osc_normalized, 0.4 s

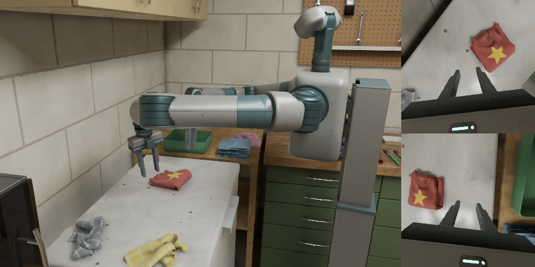R 641 -162 101, 0 17 -99, 0 -99 -17, 50. L 650 194 111, 0 -17 -99, -50 -85 15, 50. Base. Camera -35 1243 665, 38 -87 -30, -91 -40 1

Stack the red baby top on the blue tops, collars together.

[-0.027, 0.017, 0.007, -0.014, -0.030, 0.048, 0.22, 0.002, -0.003, -0.001, 0.000, 0.000, 0.000, 0.22, 0.000, 0.000, 0.000]
